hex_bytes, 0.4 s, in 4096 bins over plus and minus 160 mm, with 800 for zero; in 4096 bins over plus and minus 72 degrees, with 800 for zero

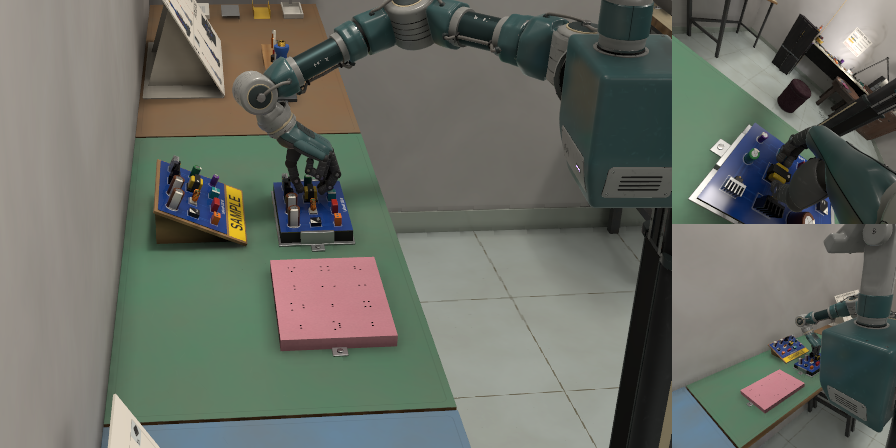R -23 901 1910, 0 100 1, 99 0 12, 25, tips 14 27 124, 23 67 125, 6 67 124, -10 43 56, -22 42 51. Base. Camera 954, 1 46 89, 100 -3 0

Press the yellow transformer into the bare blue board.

7FB7FE63080080080099180A77F8008008728008008728008037DE83A7FC7F380E800800800
